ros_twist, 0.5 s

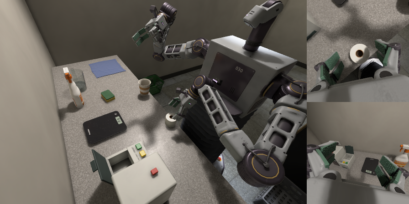R 461 -270 464, 85 41 -34, 25 -87 -43, 112. L 356 -76 107, 45 -22 -86, -44 -90 0, 96. Camera 778 321 708, -41 -60 -69, -85 52 6

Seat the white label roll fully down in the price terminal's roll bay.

right_twist: {linear: {x: 0.000, y: 0.000, z: 0.000}, angular: {x: 0.00, y: 0.00, z: 0.00}}
right_gripper: {position: 0.112}
left_twist: {linear: {x: 0.031, y: -0.015, z: -0.069}, angular: {x: 0.12, y: 0.24, z: 0.00}}
left_gripper: {position: 0.096}
